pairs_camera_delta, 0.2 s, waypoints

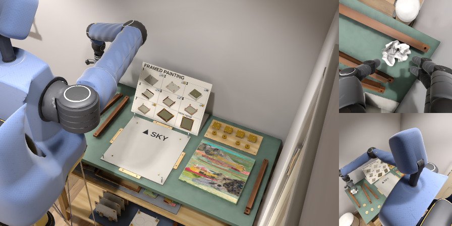R -404 -186 2294, -5 72 69, 9 -69 72, 81, tips 0 -51 177, 15 52 178, -15 52 178. Base. Camera 1571, 5 -72 -70

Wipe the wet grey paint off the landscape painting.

position x=-11 y=+9 z=+10 rotation rx=+0.2 ry=+0.1 rz=-0.1 grip=-2 thumb thumb_x=+0 thumb_y=-4 thumb_z=+0 index index_x=+0 index_y=-5 index_z=+0 middle middle_x=+0 middle_y=-5 middle_z=+0 | base forward=+0 left=+0 turn_left=+0.0
